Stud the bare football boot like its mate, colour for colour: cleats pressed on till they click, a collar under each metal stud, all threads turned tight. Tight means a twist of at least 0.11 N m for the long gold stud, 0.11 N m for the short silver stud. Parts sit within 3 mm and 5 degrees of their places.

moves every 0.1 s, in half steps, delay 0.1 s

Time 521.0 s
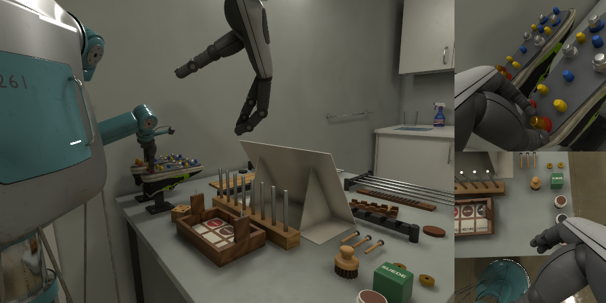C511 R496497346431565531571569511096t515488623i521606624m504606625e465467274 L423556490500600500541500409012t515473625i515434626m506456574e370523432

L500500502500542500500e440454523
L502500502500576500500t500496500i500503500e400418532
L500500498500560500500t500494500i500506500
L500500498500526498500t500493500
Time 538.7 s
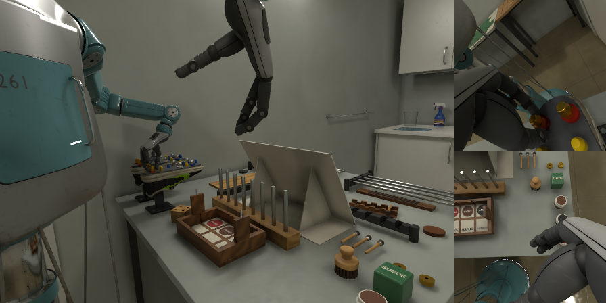C511 R496497346431565531571570511096t515488623i521606624m504606625e465467274 L424557490500600500558500581011t515471624i519435626m507455563e381490482

L500498500500466500500i497499500m500500506
L500494500502422500500m499500506
L500494500500394500500m499500505
L498496502500386500500i499500500m500501504e446530448
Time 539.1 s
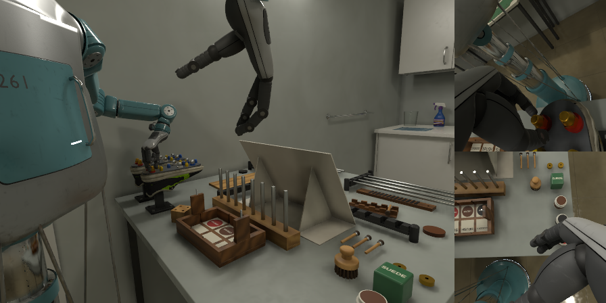C511 R496497346431565531571570511096t515488623i521606624m504606625e465467274 L424556490500600500526500597012t515472624i516434626m506456571e378492479

L498498502500384500500m500500502
L500500502500384500500m500500501
L500500500500384500500
L498500500500384500500
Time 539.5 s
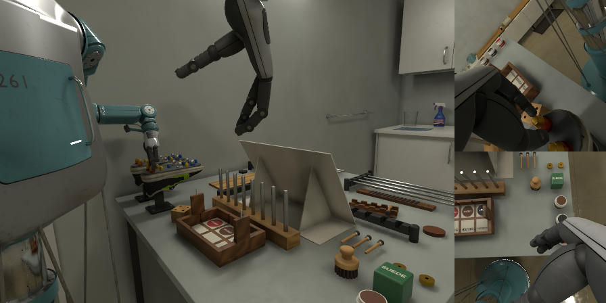C511 R496497346431565531571570511096t515488623i521606624m504606625e465467274 L424556491500600500445500584012t515472624i515434626m506456574e366499467

L498500500500384500500
L498500500500386500500
L498500500500386500500
L498500500500384498500
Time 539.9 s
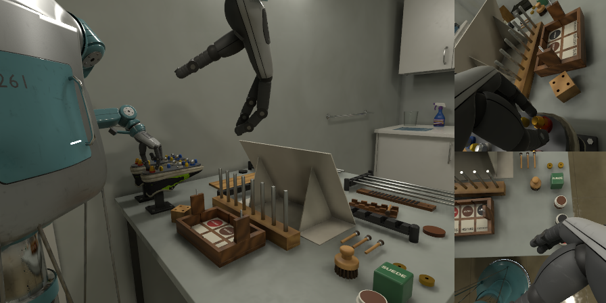C511 R496497346431565531571570511096t515488623i521606624m504606625e465467274 L423556491499600500401499515012t515472624i515434626m506456574e356505447

L500500500500386498500e492526404
L500500498500388500500e494512428
L500500498500388500500e501512446
L500500498500386500500e521524460
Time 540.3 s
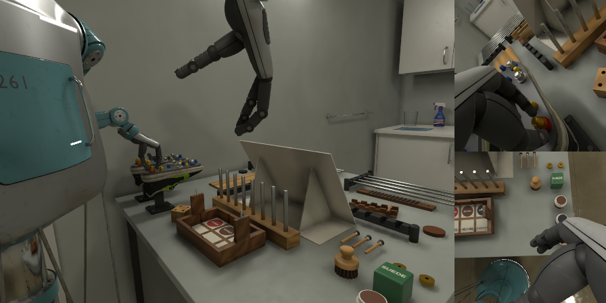C511 R496497346431565531571570511096t515488623i521606624m504606625e465467274 L423556491499600500421499438012t515472624i515434626m506456574e353510428

L500502500500384500500e537538481
L498502502502382502500e547542510
L498504502502382502500e556542542
L500506502500384502500e571544554
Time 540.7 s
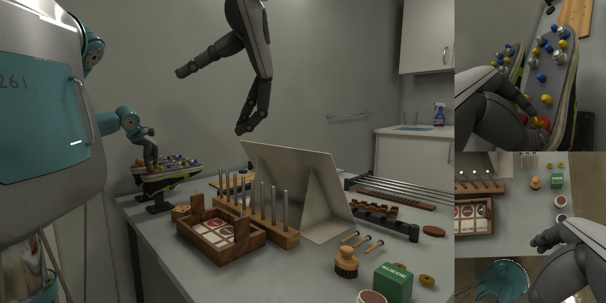C511 R496497346431565531571570511096t515488623i521606624m504606625e465467274 L423556490500600500492500400012t515472624i515434626m506456574e360517423

L498506500500412502500e567540539
L498502500500456502500
L498502500
hold
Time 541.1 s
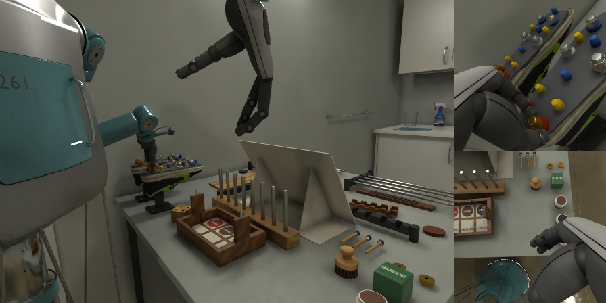C511 R496497346431565531571570511096t515488623i521606624m504606625e465467274 L423557490501600500542500409012t515472624i515434626m506456574e371524430

hold
hold
Lt500499500i500501500
Lt500495500i500506500
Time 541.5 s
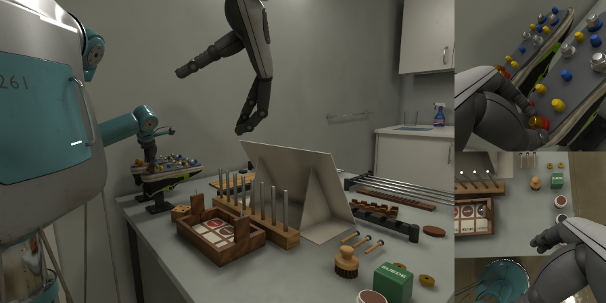C511 R496497346431565531571570511096t515488623i521606624m504606625e465467274 L423557490500600500541500409012t515472624i515434626m506456574e372524430

hold
Lt500495500i501506500
Lt500501500i501506500
Lt500494498i501507498
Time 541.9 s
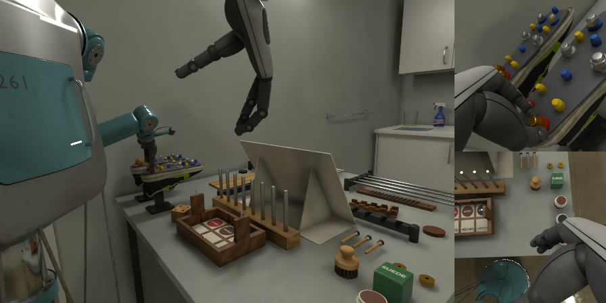C511 R496497346431565531571570511096t515488623i521606624m504606625e465467274 L423557490500600500541500409005t515468625i516439626m506456574e372524430

Lt502482494i503517493m500500498
Lt503472489i505526488m500500497
Lt503471488i505527487m500500497
L500500500500530500500t503471488i505527487m500500497
L500500502500574500500m500500497e414438505
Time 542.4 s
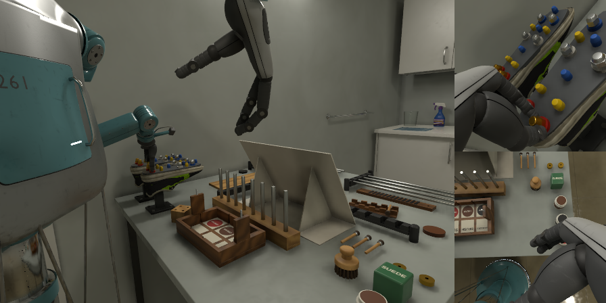C511 R496497346431565531571570511096t515488623i521606624m504606625e465467274 L423557490500600500541500409003t515467624i516442625m506456571e371524430

L500500502500606500500t504471488m500500497
L500500502500616500500m500500497e385376536
L500500502500610498500
L500500500498596498500m500500497e439382557
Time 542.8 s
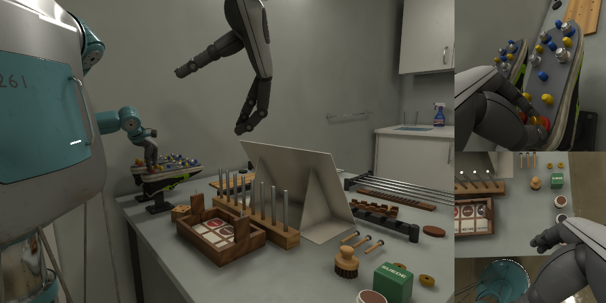C511 R496497346431565531571570511096t515488623i521606624m504606625e465467274 L423557491499600500477500403003t515467624i516442625m506456568e352507434

L500502500498588498500e469426535
L500502500500584500500m500500497e489470513
L500500500500582498500e501492512
L502500502500580498500e508496525
